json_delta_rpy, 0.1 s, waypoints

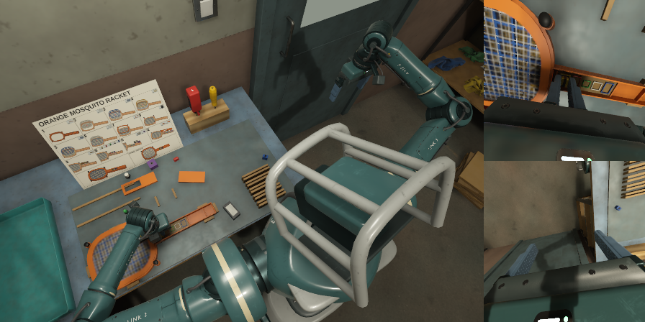R 382 -399 325, 0 0 -100, 0 100 0, 110. L 321 363 38, 0 0 -100, -1 -100 0, 15. Base. Camera 28 225 989, 38 -25 -89, -48 -88 3

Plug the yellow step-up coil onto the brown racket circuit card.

{"right": {"position": {"x": 0.0, "y": 1.1, "z": 0.6}}, "left": {"position": {"x": 0.0, "y": 0.0, "z": 3.0}, "rotation": {"roll": 0.2, "pitch": -0.3, "yaw": 0.4}, "grip": 0.00}, "base": {"forward": -0.2, "left": 0.1, "turn_left": 0.0}}
